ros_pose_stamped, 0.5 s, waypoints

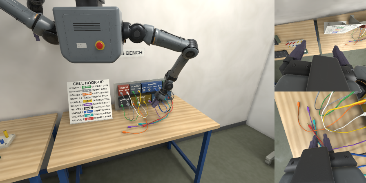R 210 -378 158, -9 55 -83, 99 17 0, 23. L 243 438 685, 10 -1 -99, 2 -100 2, 94. Base. Camera -850 -263 714, 93 2 -38, 2 -100 0
right_pose: {position: {x: 0.2101, y: -0.3780, z: 0.1577}, orientation: {x: -0.617, y: -0.732, z: -0.188, w: 0.219}}
right_gripper: {position: 0.0227}
left_pose: {position: {x: 0.2427, y: 0.4380, z: 0.6846}, orientation: {x: 0.999, y: 0.009, z: 0.051, w: 0.008}}
left_gripper: {position: 0.0940}
base: {forward: 0.0000, left: 0.0000, turn_left: 0.000}

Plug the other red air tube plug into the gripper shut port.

right_pose: {position: {x: 0.1383, y: -0.3090, z: 0.0764}, orientation: {x: -0.423, y: -0.863, z: -0.124, w: 0.249}}
